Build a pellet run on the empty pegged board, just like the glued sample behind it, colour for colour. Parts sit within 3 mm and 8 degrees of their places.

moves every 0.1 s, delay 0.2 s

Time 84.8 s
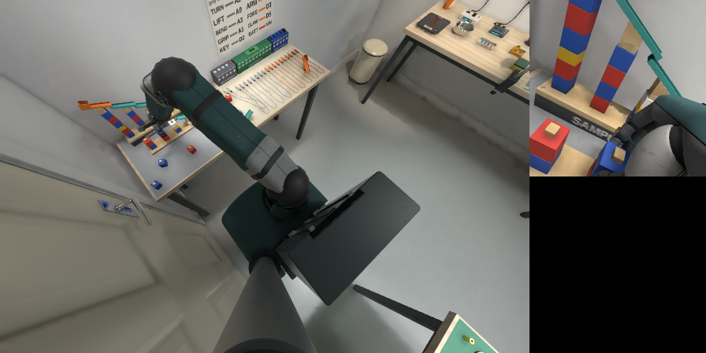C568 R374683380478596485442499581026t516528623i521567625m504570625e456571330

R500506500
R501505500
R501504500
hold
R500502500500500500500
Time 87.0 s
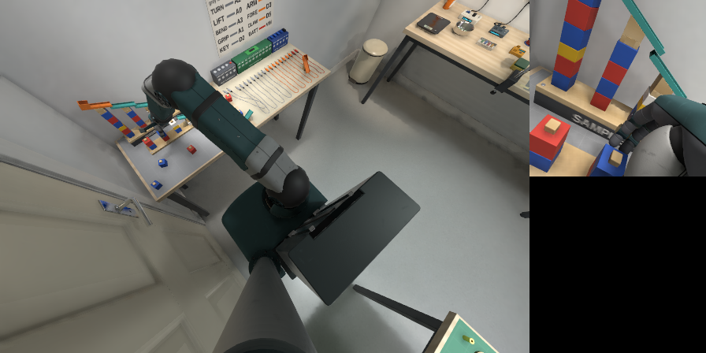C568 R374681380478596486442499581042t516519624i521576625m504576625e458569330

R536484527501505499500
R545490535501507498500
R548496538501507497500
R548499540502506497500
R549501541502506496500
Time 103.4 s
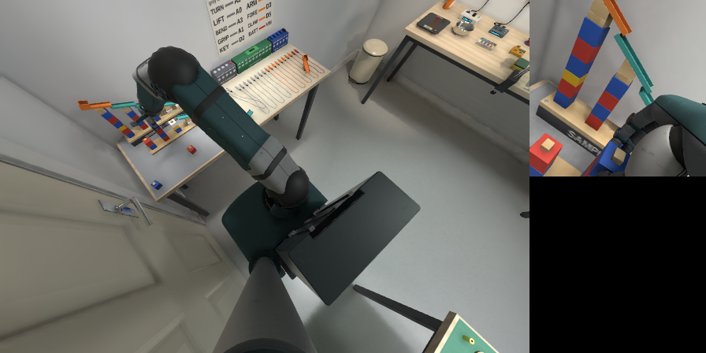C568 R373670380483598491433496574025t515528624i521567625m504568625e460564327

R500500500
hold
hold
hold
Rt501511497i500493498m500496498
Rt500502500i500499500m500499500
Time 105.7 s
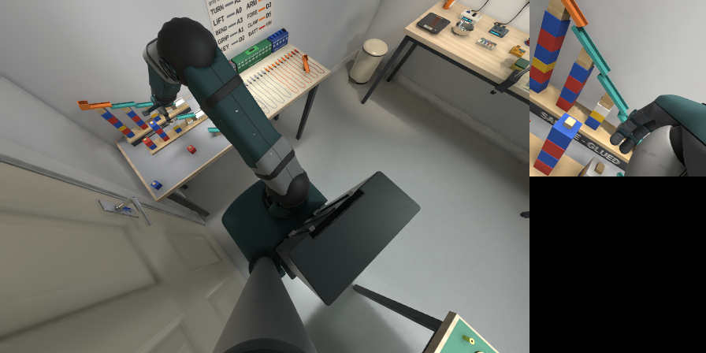C568 R397661387486599494440496580046t515516624i521577625m504578625e475550327

R561511507501505496500
R559517504501505495500
R555526501500505496500
R545532500500504497500
R528533500500503498500
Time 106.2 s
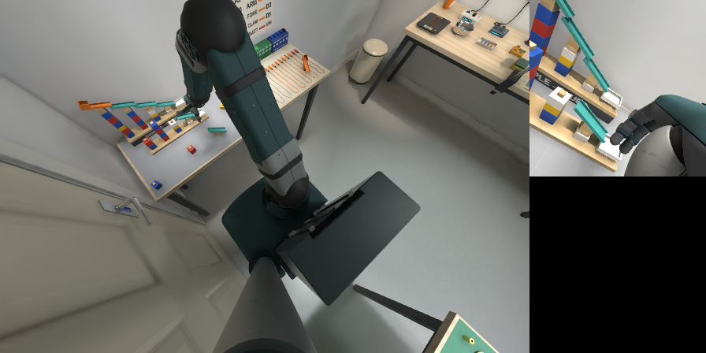C568 R429668390492600497447499585046t515516624i521577625m504578625e485545329

R514527500
R506514501
hold
hold
hold
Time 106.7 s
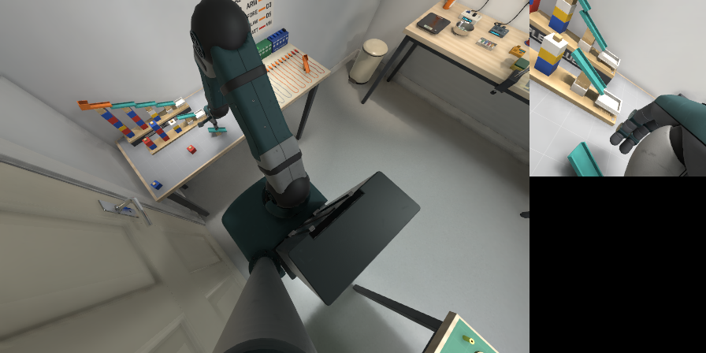C568 R440680390494600497450500587046t515516624i521577625m504578625e484550335

R501512500501498498500t500505500i500495500m500495500
R501524500502496497500
R500527501501497498500m500495500
R500525501501498499500t500503500m500499500
R500520500t500503500i500496500m500496500
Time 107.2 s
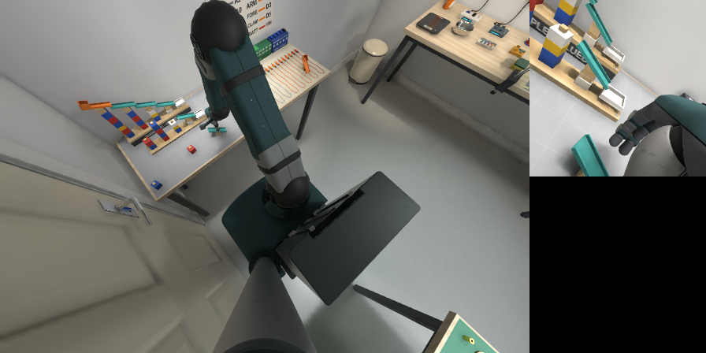C568 R440685390496600498448500585040t515520624i521574625m504574625e482553338

R500514500t500503500
R500507500t500502500i500498500m500499500
Rt500510498i500494499m500497499
Rt500502500i500498500m500499500
Rt500507499i500495499m500496499
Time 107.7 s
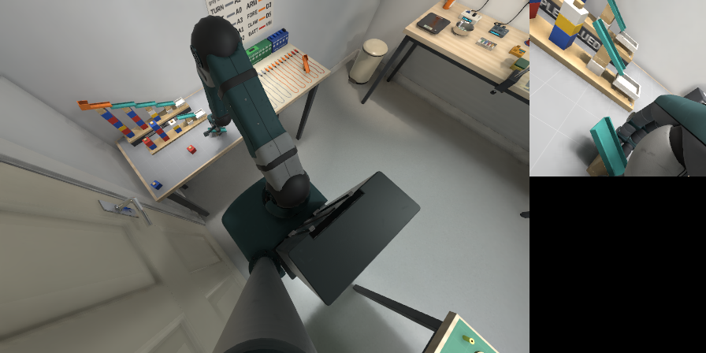C568 R440695390497600499446500584031t515524624i521569625m504570625e479560343

R500500500t500496501i500502501m500496501
hold
Rt500498500i500501500m500499500
Rt500508499i500494499m500499499
Rt501517496i500489497m500497498
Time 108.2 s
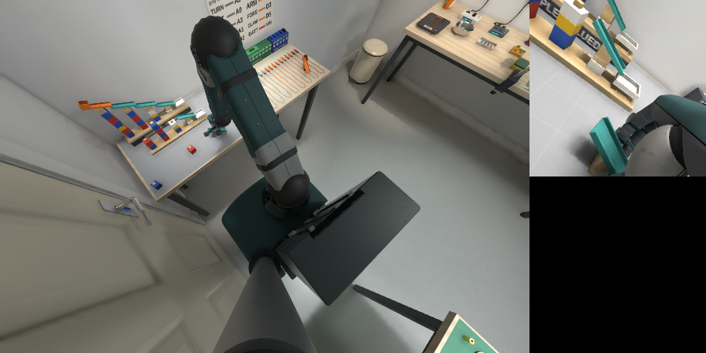C568 R440695390497600499446500584027t515525624i521569626m504565626e479560343

Rt500504500i500496500m500498500
Rt501503499i500497499
Rt501510498i500492498m500495499
Rt502518494i499489496m500494497
Rt502518495
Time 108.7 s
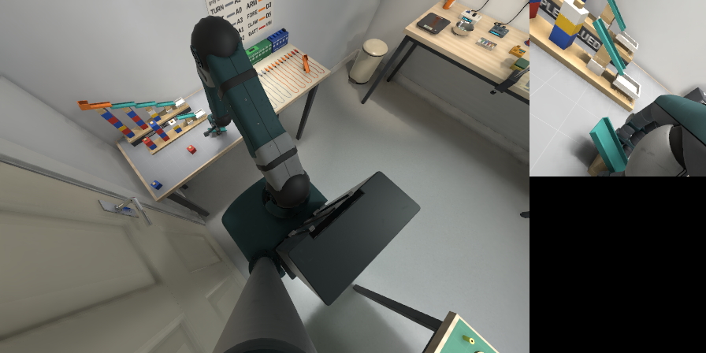C568 R440695390497600499446500584023t515528624i521566625m504565625e479560343

Rt502519495i499488497m501493498
Rt502518495
hold
hold
R499490500
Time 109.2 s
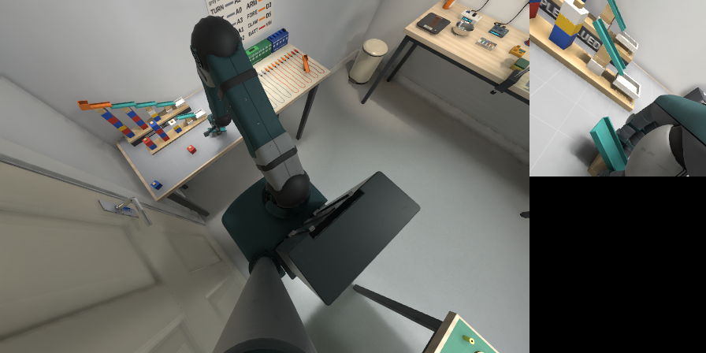C568 R440695390497600499446500584021t515529624i520565625m504564625e479560343

R496479501
R484471503500498500500
R471467506500495500500
R458466507500493499500
R450467506500492500500
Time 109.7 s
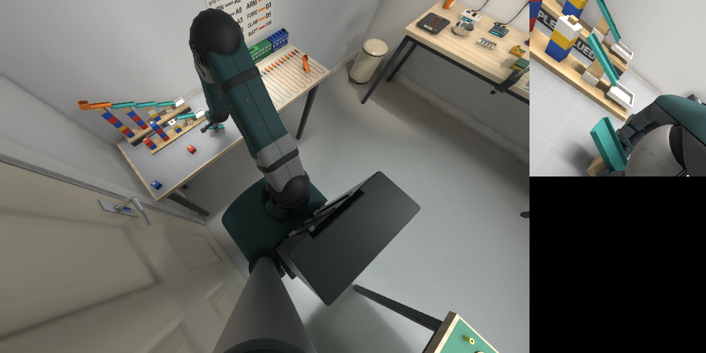C568 R437687391497600499445499584021t515529624i521565625m504564625e480555339

R445471504500492500500
R442475503500491500500
R439481500501491500500
R440487497501492501500
R450494495500493501500
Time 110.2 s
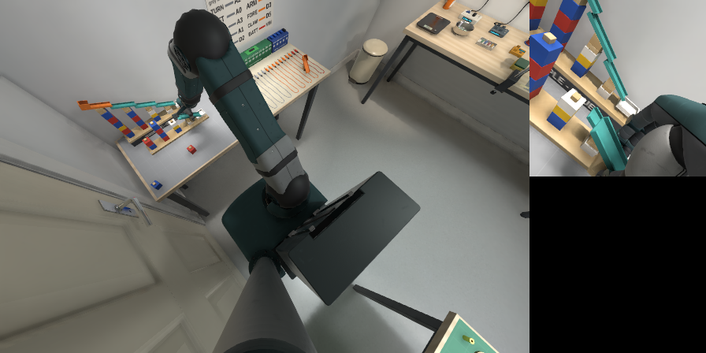C568 R407669395499600499432500573021t515529624i521565625m504564625e473555332

R464499495500495500500
R480501497
hold
hold
hold
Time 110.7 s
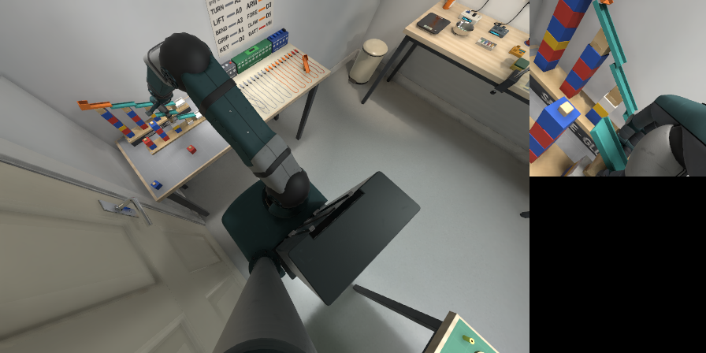C568 R388667393499600499426500567021t515529624i521565625m504564625e466561332

R499506499501500501500
R499511499501500502500
R500511500
R500509500
R500507500
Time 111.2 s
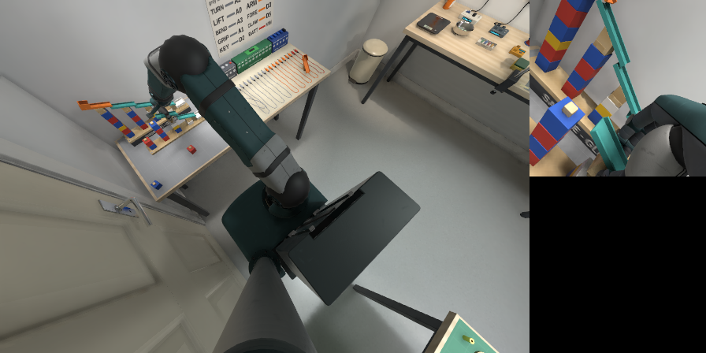C568 R387670393497600500426498567021t515529624i521565625m504564625e465562332

R500507500
R500507500
R500506500
hold
hold
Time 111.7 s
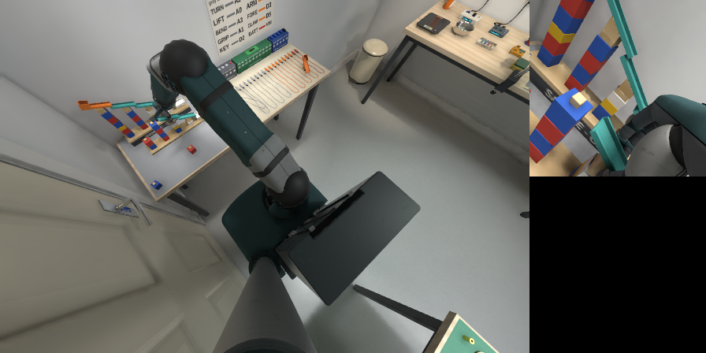C568 R387674393497600500426498567021t515529624i521565625m504564625e463565333

R500500500
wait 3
Rt501510497i500493498m500496498
R500501500t500502500i500499500m500499500
R500502500t500498500i500502500m500502500
Rt500497500i500504500m500504500
Rt500497500i500504500m500504500
hold
Ri500501500m500502500
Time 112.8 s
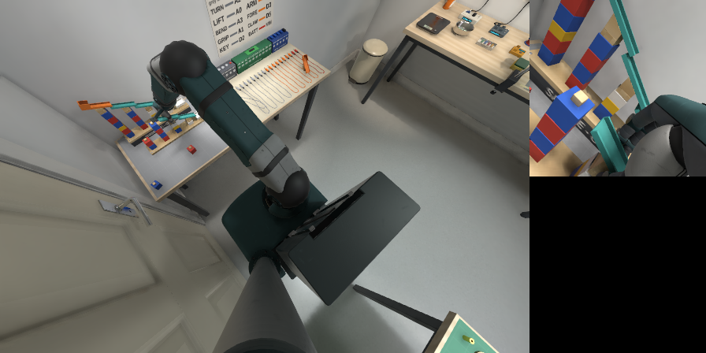C568 R387675393497600500426498567026t515526624i521568625m504567625e463565333

Rt500499500
R500497500t500492500i500507500m500509500
R500489500
R501482500t500493500
R501478500
R503479504500501500500
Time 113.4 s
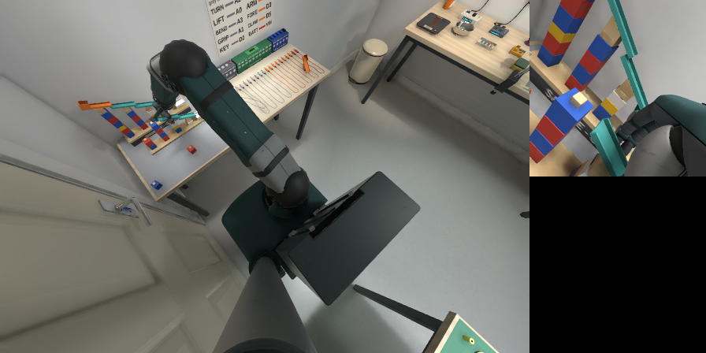C568 R387672393497600500426498567043t515519624i521576626m504576625e465563332

R511485512500504501500
R520493522499508502500
R530503531497512503500
R538511536496516504500
R542516537496518506500
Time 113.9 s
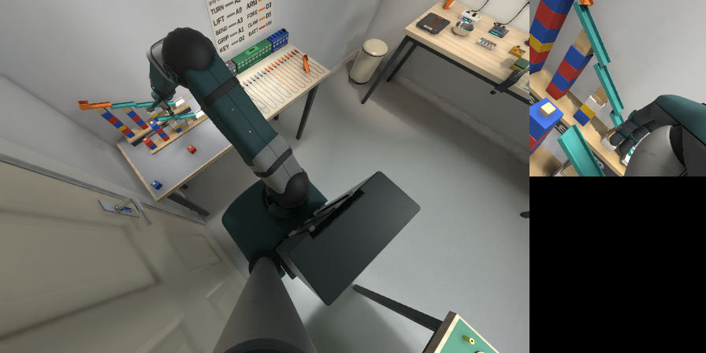C568 R393664399494600499432497573046t515517624i521577626m504578625e470559334

R543518536496520507500
R544519535496520507500
R546520533496520507500
R548520531496520508500
R548519529497519507500
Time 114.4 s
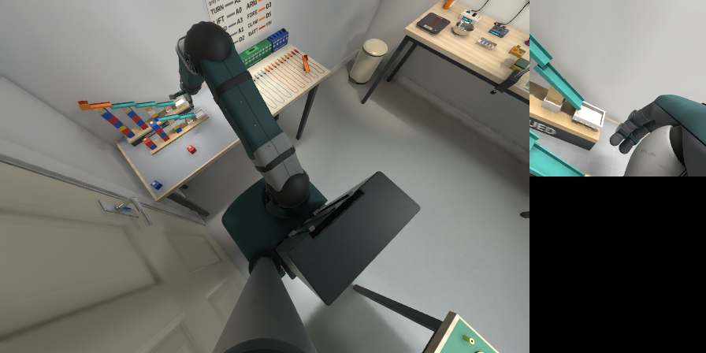C568 R415673418481598495463498593046t515517624i521577626m504578625e478563344

R548518528498517505500
R545516524499514504500
R537513518500510502500
R525508512500505501500
R513504506500502500500
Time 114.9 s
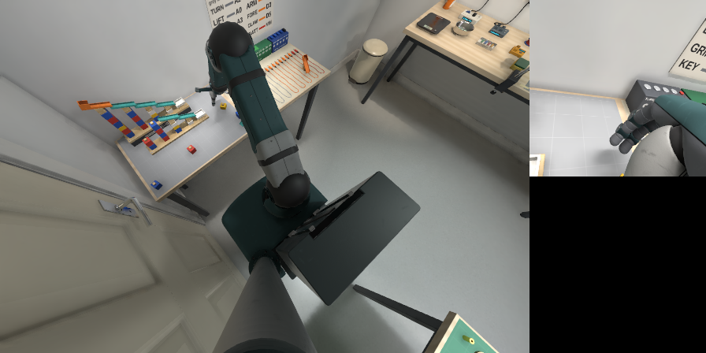C568 R439683432469595498493500600046t515517624i521577626m504578625e486568353

R505501502
hold
hold
R501509500500500500500t500503500i500498500m500499500
R502518500t501509499i500494499m500497499
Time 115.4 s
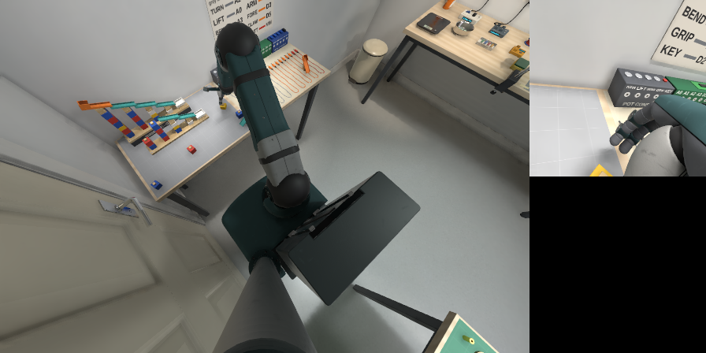C568 R444685435469595499496500600046t515517624i521577626m504578625e488569354

R502521501t500504500i500497500m500498500
R501520501t500509499i500494499m500496499
R500516500t499500500i500498500m500496500
R500512500t500501500m500499500
R500507500500495495500t501507499i500494499m500497500
